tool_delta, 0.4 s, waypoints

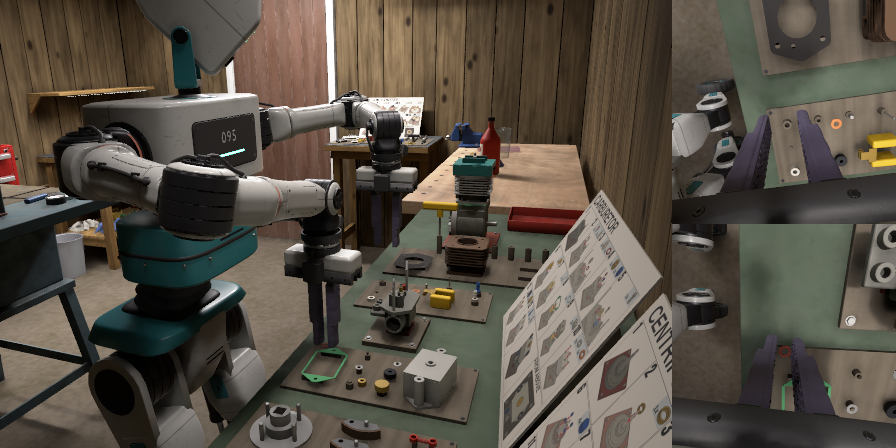R -32 468 882, 1 100 -1, 90 -1 -44, 17. L 104 384 1180, 0 100 0, 93 0 -36, 30. Base. Camera 480, -1 28 96, 100 3 0

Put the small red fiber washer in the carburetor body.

R500494501501500505501 L500500500 B500500500
